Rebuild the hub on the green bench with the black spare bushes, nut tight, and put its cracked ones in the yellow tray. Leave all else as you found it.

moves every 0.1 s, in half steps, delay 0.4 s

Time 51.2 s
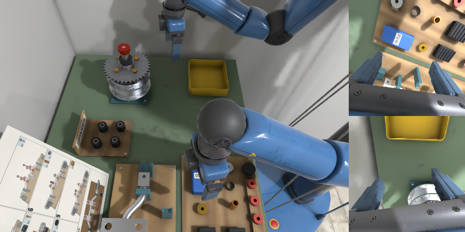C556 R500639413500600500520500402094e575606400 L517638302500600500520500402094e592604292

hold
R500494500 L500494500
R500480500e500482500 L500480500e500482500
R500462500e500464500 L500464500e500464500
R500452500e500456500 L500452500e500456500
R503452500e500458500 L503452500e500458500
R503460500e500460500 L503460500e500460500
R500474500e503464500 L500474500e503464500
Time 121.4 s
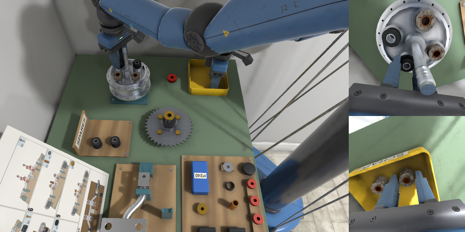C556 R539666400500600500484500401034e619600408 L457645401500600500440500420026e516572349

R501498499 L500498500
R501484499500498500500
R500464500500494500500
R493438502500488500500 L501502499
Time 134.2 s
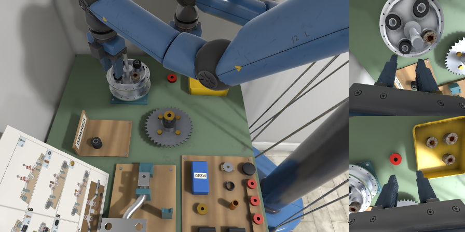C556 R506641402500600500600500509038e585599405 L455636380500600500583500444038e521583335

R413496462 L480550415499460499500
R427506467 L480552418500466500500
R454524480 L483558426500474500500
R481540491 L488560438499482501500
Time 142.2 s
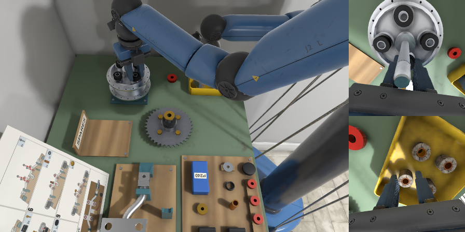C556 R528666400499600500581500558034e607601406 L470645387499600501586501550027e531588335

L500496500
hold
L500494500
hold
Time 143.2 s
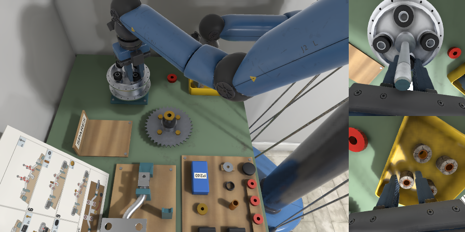C556 R527666400500600500581500558034e607601406 L470645387500600500586500550026e531589334

hold
L501498499
L503492500
L503480500
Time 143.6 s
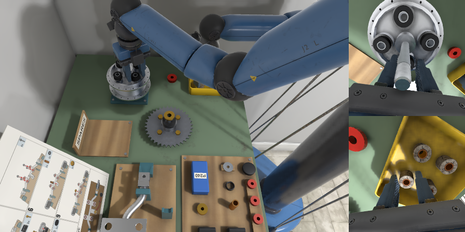C556 R528666400500600500581500558034e607601406 L470645387500600500587500550037e531589335

L501466499500504500476
L505460494500522500500
L512462489500544500500
L520476496499568499500
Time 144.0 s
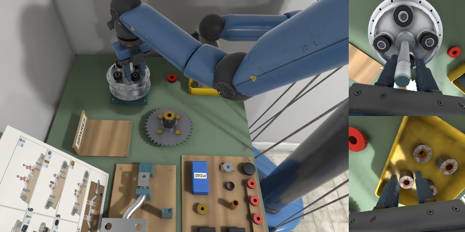C556 R527666400500600500581500558034e607601406 L471644387500600500587500550037e531589334

L524490506499584499500
L521496513500594500500
L514498518500598500500
L509500516500600500500
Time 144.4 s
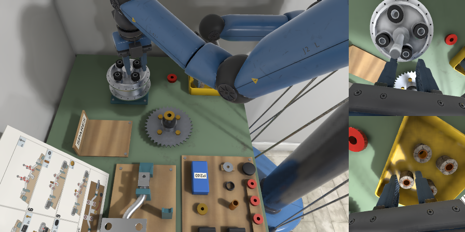C556 R527666400500600500581500558034e607601406 L472636385499600500596500528031e532589334

L509500516500600500500
L507500517500600500500
L505500515500602500500
L504500514500602500500
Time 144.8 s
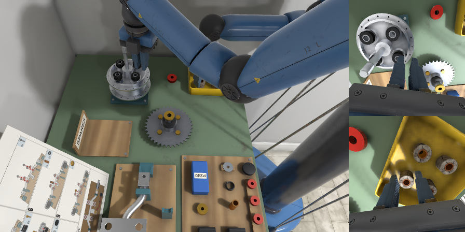C556 R528666400500600500581500558034e607601406 L476635388500600500591500457013e534590334

L502500515499600499500
L502500515499600499500
L499498516500602500500
L498498514500602500500
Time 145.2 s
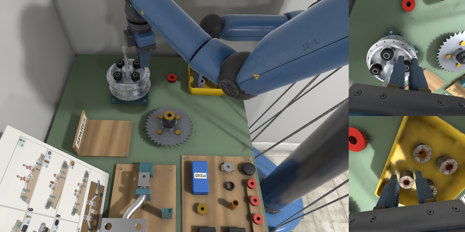C556 R527666400500600500581500558034e607601406 L478635392500600500535500406013e534589336

L497500516500602500500
L497500516500602500500
L494498516500600500500
L491498516500600500500
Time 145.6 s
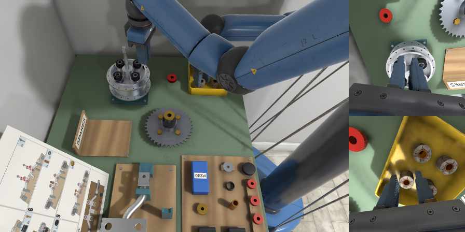C556 R527666400500600500581500558034e607601406 L478635395500600500460500408013e533588338

L491500516500602500500
L487500518500600500500
L483502517500598500500
L479506505500592500500
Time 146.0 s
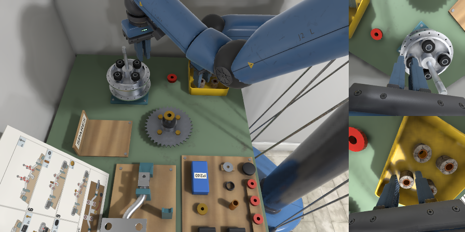C556 R527666400500600500581500558034e607601406 L477635399500600500408500461013e532586341

L480510493500580500500
L487518491500548500500
L494522495500516500500
L497524497
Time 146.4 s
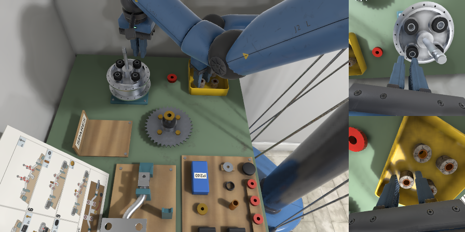C556 R527666400500600500581500558034e607601406 L473635402500600500406500535013e529583344

L500524500
L500524500
L501524499
L501528499
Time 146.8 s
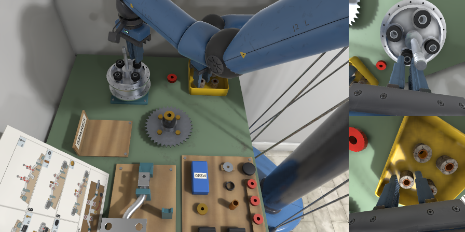C556 R527666400500600500581500558034e607601406 L471640401500600500421500561013e527582344

L501536499
L501538499
L501536499
L501524499
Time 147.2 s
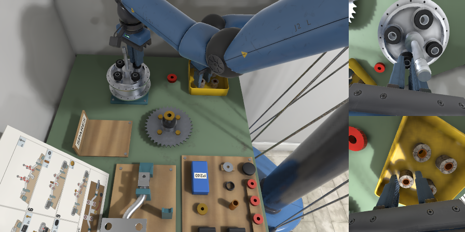C556 R528666400500600500581500558034e607601406 L471643401499600500421500561013e527582344

L501512499
L501498499
L500486500
L500476500
